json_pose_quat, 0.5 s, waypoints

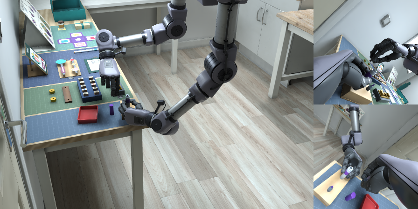R 353 -93 120, 5 14 -99, -10 99 13, 4, tips 15 38 124, 21 57 125, 5 57 125, -12 43 56, -28 40 51. L 299 -77 75, 14 -99 0, -99 -14 0, 10, tips 15 -34 124, 21 -58 125, 5 -59 125, -12 -43 55, -28 -40 51. Base. Camera 444 1184 854, -18 -83 -53, -98 21 1
{"right": {"position": [0.353, -0.093, 0.120], "rotation": [0.029, -0.048, 0.996, 0.069], "gripper": 0.004, "thumb": [0.015, 0.038, 0.124], "index": [0.021, 0.057, 0.125], "middle": [0.005, 0.057, 0.125], "ring": [-0.012, 0.043, 0.056], "little": [-0.028, 0.040, 0.051]}, "left": {"position": [0.299, -0.077, 0.075], "rotation": [0.465, 0.532, -0.464, 0.534], "gripper": 0.010, "thumb": [0.015, -0.034, 0.124], "index": [0.021, -0.058, 0.125], "middle": [0.005, -0.059, 0.125], "ring": [-0.012, -0.043, 0.055], "little": [-0.028, -0.040, 0.051]}, "base": [0.000, 0.000, 0.000]}

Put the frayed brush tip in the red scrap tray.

{"right": {"position": [0.440, -0.102, 0.078], "rotation": [0.088, 0.300, 0.935, 0.167], "gripper": 0.000, "thumb": [0.016, 0.049, 0.120], "index": [0.021, 0.050, 0.123], "middle": [0.005, 0.052, 0.123], "little": [-0.027, 0.040, 0.051]}, "left": {"position": [0.298, -0.078, 0.074], "rotation": [0.465, 0.533, -0.464, 0.533], "gripper": 0.000, "thumb": [0.019, -0.061, 0.113], "index": [0.020, -0.045, 0.120], "middle": [0.005, -0.048, 0.119], "ring": [-0.012, -0.043, 0.056], "little": [-0.027, -0.040, 0.050]}}
